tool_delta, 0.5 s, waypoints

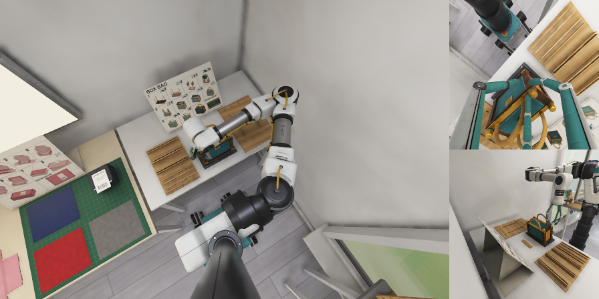R -113 956 340, 1 100 -1, -69 1 72, 32, tips 0 -18 199, 16 9 200, -20 23 201. Base. Camera 1125, 0 93 36, 100 0 0

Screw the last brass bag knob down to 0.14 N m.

R501500496500500500493t500500500i500500500m504487499 B500500500
